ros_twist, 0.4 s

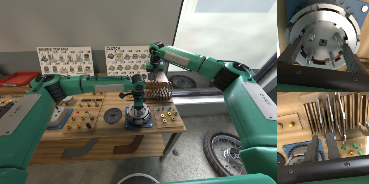R 708 -153 173, 0 0 -100, -2 -100 0, 17. L 521 -32 69, 1 -1 -100, 100 0 1, 84. Base. Camera 141 -6 546, 76 -5 -65, -7 -100 0

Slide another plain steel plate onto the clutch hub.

right_twist: {linear: {x: -0.001, y: 0.001, z: -0.088}, angular: {x: 0.00, y: 0.00, z: 0.00}}
right_gripper: {position: 0.017}
left_twist: {linear: {x: 0.000, y: -0.001, z: -0.026}, angular: {x: 0.00, y: -0.02, z: 0.00}}
left_gripper: {position: 0.096}
cmd_vel: {linear: {x: 0.000, y: 0.000}, angular: {z: 0.000}}
